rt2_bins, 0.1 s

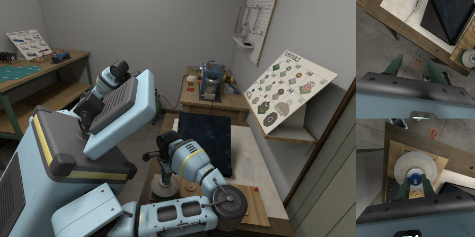R 391 -117 99, 0 1 -100, 26 97 0, 30. L 484 272 280, 38 -19 -91, -42 -91 1, 65. Base. Camera 26 -569 756, 58 64 -51, 77 -63 8

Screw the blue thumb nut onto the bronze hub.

0 128 128 128 128 128 128 205 128 128 128 128 128 128 105 128 128 128
